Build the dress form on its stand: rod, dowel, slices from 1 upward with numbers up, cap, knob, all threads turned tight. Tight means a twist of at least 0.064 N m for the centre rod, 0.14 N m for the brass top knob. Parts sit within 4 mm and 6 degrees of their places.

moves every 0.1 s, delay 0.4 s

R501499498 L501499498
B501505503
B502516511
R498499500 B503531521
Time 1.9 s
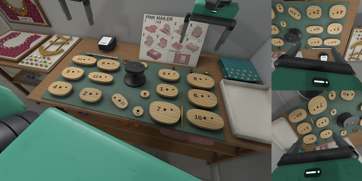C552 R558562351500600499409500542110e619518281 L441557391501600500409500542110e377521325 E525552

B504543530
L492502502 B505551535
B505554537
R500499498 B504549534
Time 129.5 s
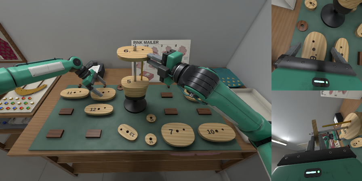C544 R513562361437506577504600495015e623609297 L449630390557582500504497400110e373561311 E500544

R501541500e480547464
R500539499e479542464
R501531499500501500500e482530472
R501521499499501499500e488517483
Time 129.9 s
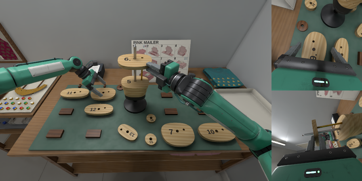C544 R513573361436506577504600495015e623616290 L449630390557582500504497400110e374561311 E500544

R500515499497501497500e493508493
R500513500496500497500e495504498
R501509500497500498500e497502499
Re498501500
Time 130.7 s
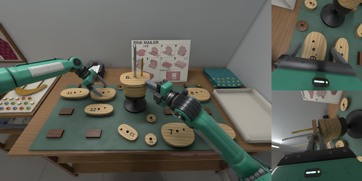C544 R513595361437512577508599490016e614636273 L449630390557582500504497400110e374561311 E500544

hold
hold
R504498494
R509498489
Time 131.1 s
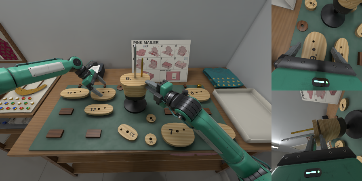C544 R513596361437513576508599490022e614636273 L449630390557582500504497400110e374561311 E500544

R512499487499500499500e506502487
R514501487499499500500e506503484
R522508486496496501500e527490478
R531515485493493502500e549471475
R538518482490491504500e561454471
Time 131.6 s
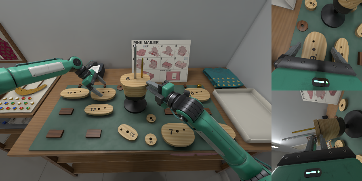C544 R515595358437513577508599490021e616636271 L449630390557582500504497400110e374561311 E500544

R539519479489491506500e563441470
R534517478490492506500
R530515477492493504500e545434477
R526512477495494502540e535436481
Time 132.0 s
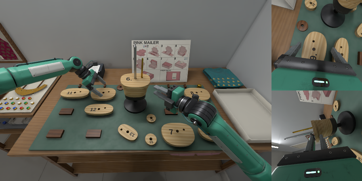C544 R525599353433517572508598484021e627631261 L449630390557582500504497400110e374561311 E500544

R521511479497495500540e524447486
R518510481499496499540e513469484 L500499499
R517510482499496499540e505491477
R516509480500496498540
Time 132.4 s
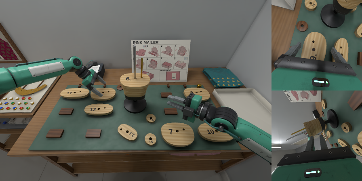C544 R540607343423521560503595470021e651603248 L449630390557582500504497400110e373561312 E500544

R516508479502496496500
R517509478503496496500
R517510478504496496500
R519512475505496493500e491515459
